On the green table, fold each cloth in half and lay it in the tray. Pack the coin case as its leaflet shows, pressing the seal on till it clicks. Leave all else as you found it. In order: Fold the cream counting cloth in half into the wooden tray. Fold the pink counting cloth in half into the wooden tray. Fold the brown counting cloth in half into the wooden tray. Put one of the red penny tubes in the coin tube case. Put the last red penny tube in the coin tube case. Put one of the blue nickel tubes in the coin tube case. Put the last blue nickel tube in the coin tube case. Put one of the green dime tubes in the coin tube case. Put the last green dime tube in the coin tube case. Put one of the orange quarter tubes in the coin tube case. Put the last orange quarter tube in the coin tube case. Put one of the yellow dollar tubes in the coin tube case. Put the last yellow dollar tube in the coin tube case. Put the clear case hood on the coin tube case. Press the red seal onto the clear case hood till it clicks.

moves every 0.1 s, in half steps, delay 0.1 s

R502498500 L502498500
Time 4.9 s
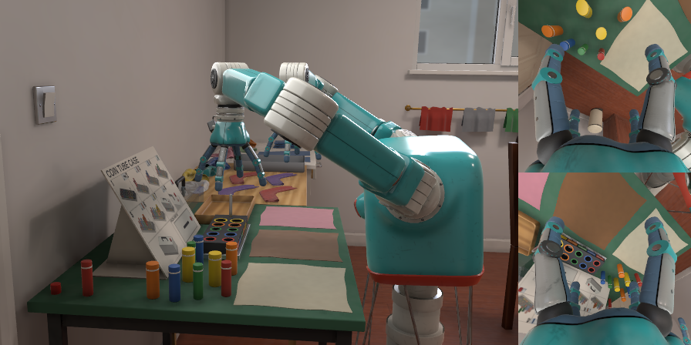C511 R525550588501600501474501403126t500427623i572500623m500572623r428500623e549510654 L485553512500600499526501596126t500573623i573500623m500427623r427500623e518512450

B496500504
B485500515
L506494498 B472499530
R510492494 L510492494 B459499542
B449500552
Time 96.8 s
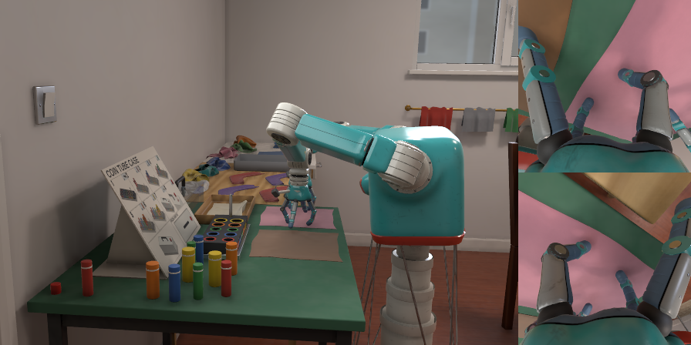C511 R541615696501600500594499466055t500466623i596500608m500534623r404500608e582553755 L534615649501600500406501534054t500534623i595500610m500466623r403500608e520529586

R504500498t500503499m500490500 L506500498t500502499m500511500
Rt500507498i500500501m500493498r501500501 Lt500494498m500505499r501500501
R504498498t500510497i498500502m500489496r503500503 Lt500494499i502500498m500502500
Ri495500504r505500504 Lt500490500m500503500
Rt500507498i495500504m500493497r505500504 Lt500499499m500504499
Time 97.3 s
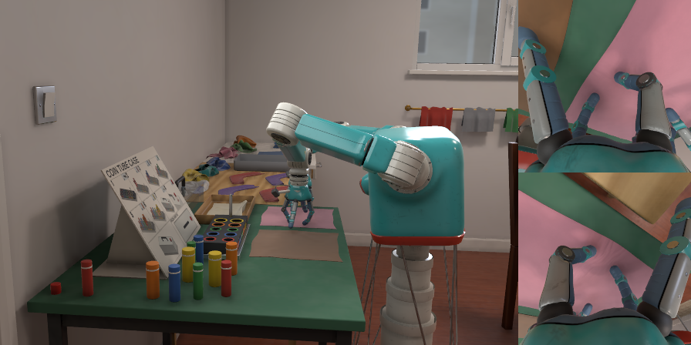C511 R540615696501600500594499466032t500475623i596500608m500521623r404500609e582553755 L534615649501600500406501534034t500527623i594500610m500480623r404500608e520529586

Rt500504499i495500504m500496499r505500504 Lt500495497i499500500m500511496r502500502
Rt500497502i504500497m500505503r496500497 L500496500500500500500t500494497i496500503m500512496r505500505
Rt500499500i503500498m500501501r497500497 Li495500504r507500505
Rt500503499i497500502m500496499r503500502 Li496500503r506500505
Ri495500504m500493497 Lt500498500i497500502m500503499r505500504
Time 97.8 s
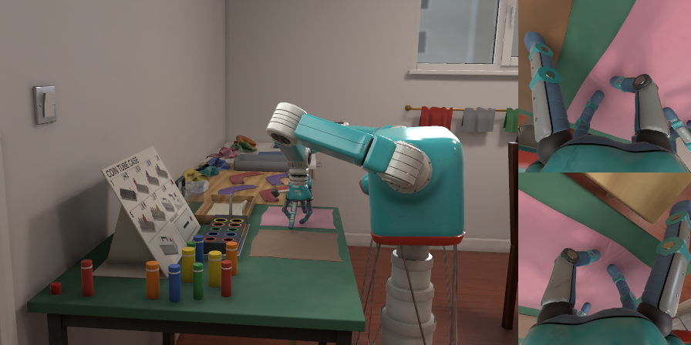C511 R541616696502600500594498466019t500483622i595500610m500515621r406500611e582553755 L534615649501600500406501534014t500518621i588500615m500491619r409500613e520529586

Ri495500504r505500504 L502498500t500498500r506500504
R502496500t500501500i496500503m500498499r504500503 L502496500t500507502i512500491m500483504r494500495
R506490498t500489503i499500500m500512504r500500499 L506492498500500502500t500516502m500474504r491500492
R508486498500500502500t500469504i504500496m500534506r495500496 L508488498t500523502m500468504r490500492
R508490498t500459502i508500494m500545504r492500494 Lt500526501m500469501
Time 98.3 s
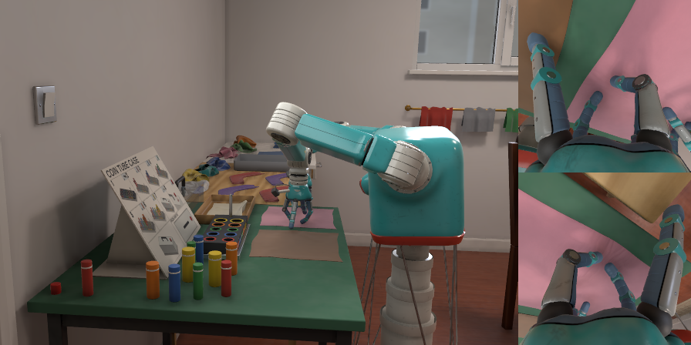C511 R541615696502600500594498466009t500487620i589500615m500509619r412500615e582553755 L534615649501600500406501534019t500520622i588500615m500487621r411500615e521528586

Rt500467500m500537501r495500496 Lt500526500m500471500
Rr496500497
Rt500494499i501500499m500510498
hold
hold
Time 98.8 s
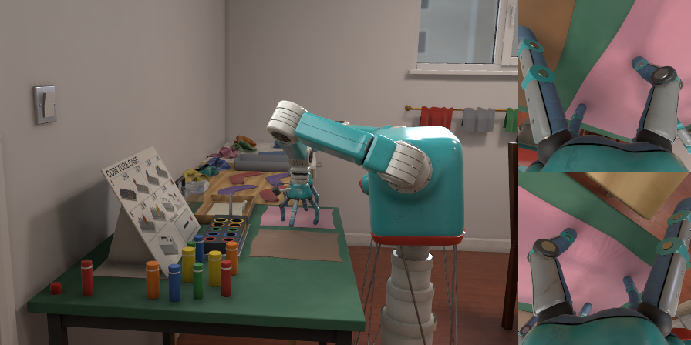C511 R542614696501600500594499466098t500444623i596500609m500555624r405500609e582553756 L534614649500600500406500534097t500556623i595500609m500446623r403500608e521527586

Ri502500498
Lm500499500
hold
hold
Ri502500498
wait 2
R500502500 L502502500
R500504500502498502500 L502506500
